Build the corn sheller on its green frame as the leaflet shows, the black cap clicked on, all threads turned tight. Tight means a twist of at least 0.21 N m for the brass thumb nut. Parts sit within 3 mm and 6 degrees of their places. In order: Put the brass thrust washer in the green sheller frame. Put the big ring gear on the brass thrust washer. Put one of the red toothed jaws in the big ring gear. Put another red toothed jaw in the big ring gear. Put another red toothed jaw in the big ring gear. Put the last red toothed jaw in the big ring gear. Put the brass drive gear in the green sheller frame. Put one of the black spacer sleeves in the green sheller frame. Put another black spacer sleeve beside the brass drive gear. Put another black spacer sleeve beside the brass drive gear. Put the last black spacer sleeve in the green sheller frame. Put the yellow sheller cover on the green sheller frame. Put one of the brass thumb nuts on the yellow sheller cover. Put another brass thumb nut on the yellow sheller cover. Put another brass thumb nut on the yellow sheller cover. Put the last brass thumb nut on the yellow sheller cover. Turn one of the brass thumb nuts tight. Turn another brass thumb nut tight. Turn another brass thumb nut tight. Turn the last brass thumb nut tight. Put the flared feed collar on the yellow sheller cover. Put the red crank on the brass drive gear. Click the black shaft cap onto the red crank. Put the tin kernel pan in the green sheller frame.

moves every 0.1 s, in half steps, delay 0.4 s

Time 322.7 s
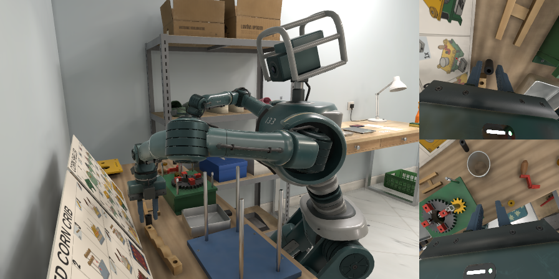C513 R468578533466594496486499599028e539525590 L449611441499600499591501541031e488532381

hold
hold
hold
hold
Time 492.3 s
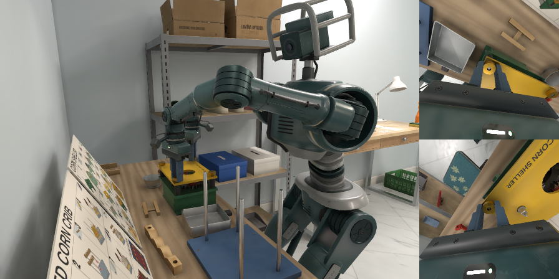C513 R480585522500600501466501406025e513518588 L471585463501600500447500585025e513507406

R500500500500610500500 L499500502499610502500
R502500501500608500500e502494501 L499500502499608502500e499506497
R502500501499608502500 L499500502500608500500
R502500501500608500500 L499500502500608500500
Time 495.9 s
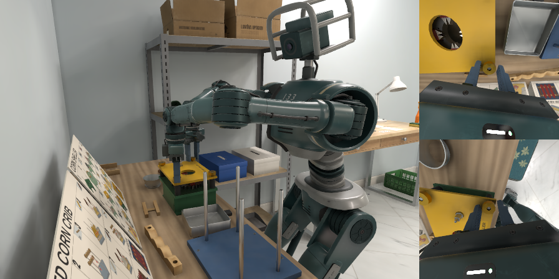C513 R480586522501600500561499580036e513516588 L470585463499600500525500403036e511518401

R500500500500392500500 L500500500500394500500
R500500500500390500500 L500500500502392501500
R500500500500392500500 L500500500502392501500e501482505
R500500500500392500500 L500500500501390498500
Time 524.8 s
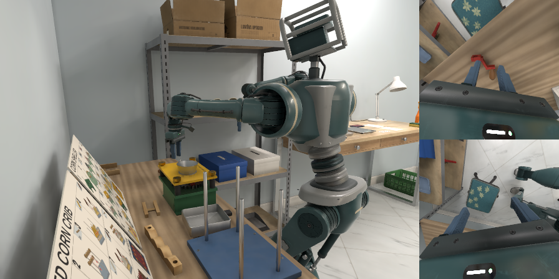C513 R549571594501600500582500443094e621505614 L455596564500600500463500407038e475527493

L487506502
L496502500500498500500
hold
hold
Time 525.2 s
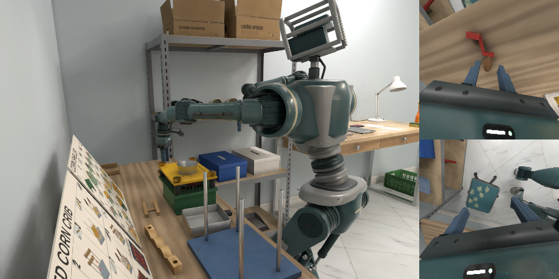C513 R549571594501600500582499443094e621505614 L442602564500600499487499401038e477532499

hold
L497518501
L496536500500502500500
L497546501
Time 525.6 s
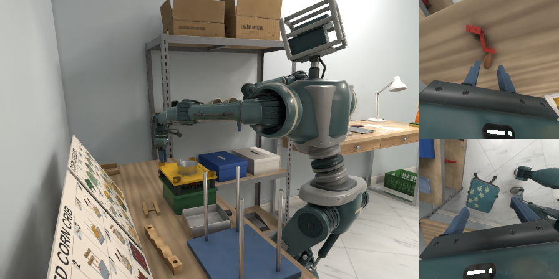C513 R549571594501600500582499443094e621505614 L441603564500600499490499401038e478533501

L497542501
L500536500
L501526498
L500516500
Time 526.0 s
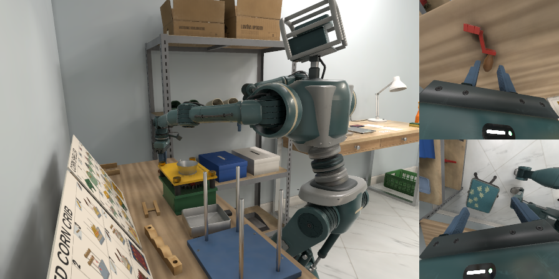C513 R549571594501600500582499443094e621505614 L440608564500600499489499401038e479535502

hold
hold
L500500500500500500462
hold
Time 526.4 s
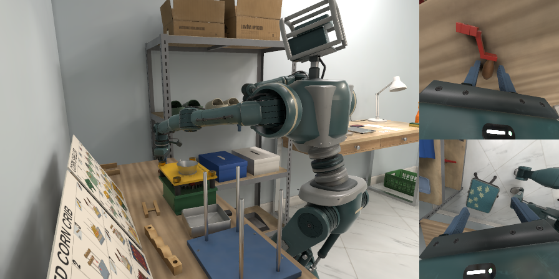C513 R549571594501600500582499443094e621505614 L440615563500600499489499401038e481539504

hold
hold
hold
hold
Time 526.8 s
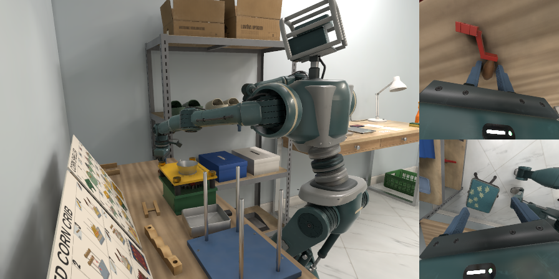C513 R549571594501600500582499443094e621505614 L440615564500600499489499401028e481540504

L503472499501498498500
L504446498502492497500
L502442497504480493500
L506456494504470489500
L507468492504466486500
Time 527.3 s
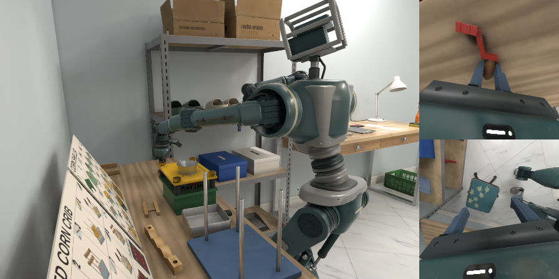C513 R549571594501600500582499443094e621505614 L440615564500600499489499401023e481540504

L507472492505466484500
L507472492505466484500
L506472494502466485500
L506474494500466484500
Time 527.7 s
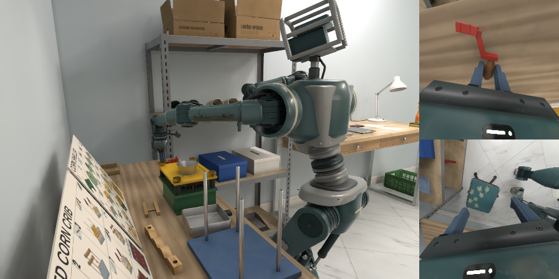C513 R549571594501600500582499443094e621505614 L441604563506600502506502400023e478534500

L507474492501466482500
L507472492501466482500
L507472492499466483500
L507472492499468483500
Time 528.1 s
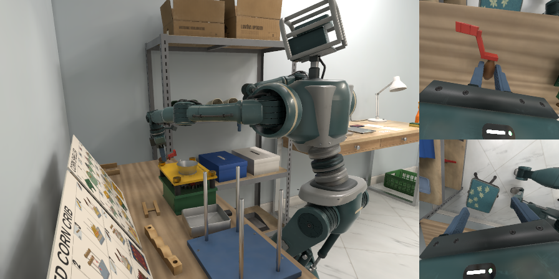C513 R549571594501600500582499443094e621505614 L442598561516598508532502405023e476533496

L506472494499468483500
L507472492497468482500
L507472492495468481500
L507472492496468479500
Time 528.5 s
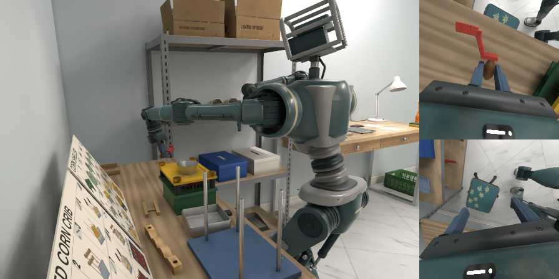C513 R549571594501600500582499443094e621505614 L444592560526596513556496417023e475531494

L506472494495468481500
L507472492493468480500
L509472493492470479500
L507472492492470479500
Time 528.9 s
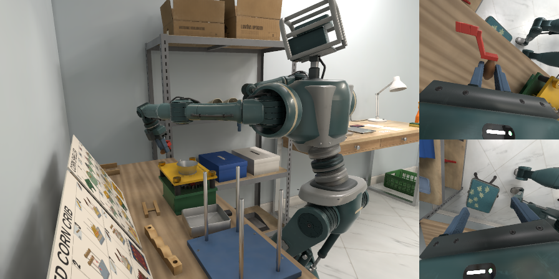C513 R549571594501600500582499443094e621505614 L445586558535592518573485433023e474530491

L506472494492472479500e498490496
L506472494492472479500e498490496
Re500500500 L507472492490472478500e499492495
L506474490488472477500
